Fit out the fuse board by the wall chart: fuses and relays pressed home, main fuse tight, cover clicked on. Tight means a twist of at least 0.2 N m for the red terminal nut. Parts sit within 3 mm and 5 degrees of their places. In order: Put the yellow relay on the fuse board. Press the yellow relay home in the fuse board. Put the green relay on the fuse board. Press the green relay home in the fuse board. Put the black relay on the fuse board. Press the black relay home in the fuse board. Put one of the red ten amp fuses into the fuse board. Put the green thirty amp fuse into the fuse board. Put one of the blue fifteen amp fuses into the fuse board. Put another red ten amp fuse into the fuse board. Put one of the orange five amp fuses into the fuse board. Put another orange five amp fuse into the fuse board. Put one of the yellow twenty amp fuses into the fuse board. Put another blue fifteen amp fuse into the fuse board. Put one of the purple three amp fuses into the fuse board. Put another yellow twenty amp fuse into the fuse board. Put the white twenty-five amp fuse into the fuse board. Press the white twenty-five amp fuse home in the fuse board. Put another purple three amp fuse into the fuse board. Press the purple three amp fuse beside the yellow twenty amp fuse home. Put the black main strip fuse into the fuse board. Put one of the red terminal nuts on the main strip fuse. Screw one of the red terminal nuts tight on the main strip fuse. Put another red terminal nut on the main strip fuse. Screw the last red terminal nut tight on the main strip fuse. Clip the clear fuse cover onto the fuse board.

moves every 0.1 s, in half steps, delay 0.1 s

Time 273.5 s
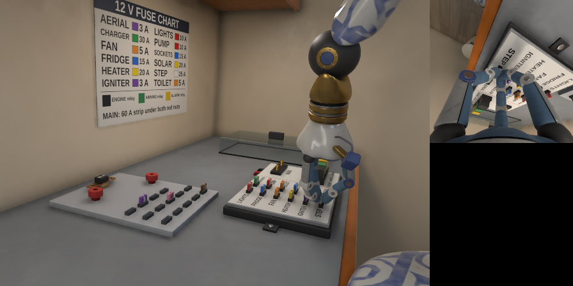C512 R552550387508598519409500541000t500489644i501504644m492504645e580427332

hold
hold
hold
hold
hold
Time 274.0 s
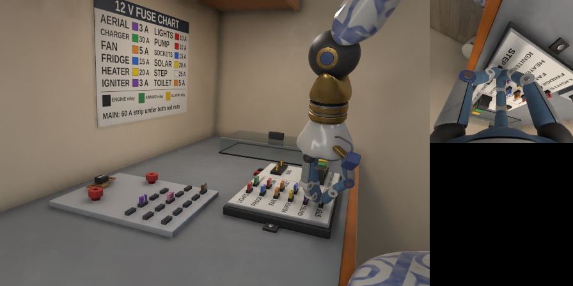C512 R552550387508598519409500541000t500489644i501504644m492504645e580427332

hold
hold
hold
hold
hold
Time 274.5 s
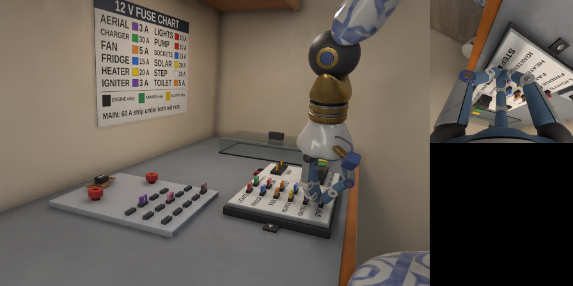C512 R552550387508598519409500541000t500489644i501504644m492504645e580427332

hold
hold
hold
hold
hold
